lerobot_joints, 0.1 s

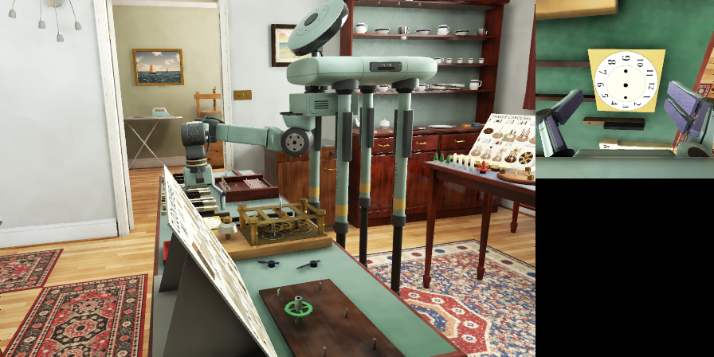R joints 29 96 -84 113 -80 93 -5, 613 211 53, -5 0 -100, 100 0 -5, 120. Torso joints 617. Base. Camera 694 1397 415, -24 -95 -22, -97 25 -2
{"j1.pos": 29.1, "j2.pos": 96.0, "j3.pos": -84.5, "j4.pos": 113.2, "j5.pos": -79.7, "j6.pos": 92.9, "j7.pos": -5.3, "grip.pos": 100, "t1.pos": 617.5, "forward.pos": 0.0, "left.pos": 0.0, "turn_left.pos": 0.0}

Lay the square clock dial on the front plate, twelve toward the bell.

{"j1.pos": 28.0, "j2.pos": 93.6, "j3.pos": -86.6, "j4.pos": 109.3, "j5.pos": -78.0, "j6.pos": 93.4, "j7.pos": -8.3, "grip.pos": 100, "t1.pos": 617.5, "forward.pos": 0.0, "left.pos": 0.2, "turn_left.pos": 0.0}
